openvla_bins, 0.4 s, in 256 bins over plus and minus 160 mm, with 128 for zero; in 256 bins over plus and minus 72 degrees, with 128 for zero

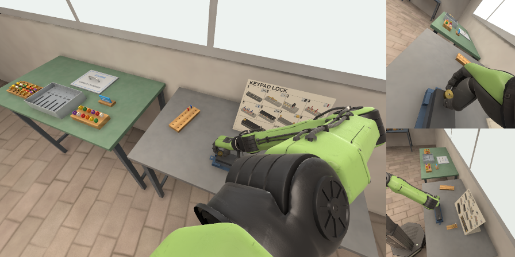R 136 122 808, 1 58 82, -78 -51 37, 21, tips 15 28 125, 24 64 126, 6 64 125, -10 40 66. Base. Head -46 52. Camera 786, 0 -62 -78

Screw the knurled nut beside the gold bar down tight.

128 129 128 130 126 124 5 130 142 124 127 125 126 128 125 126 128 127 126 128 128 128 128 128
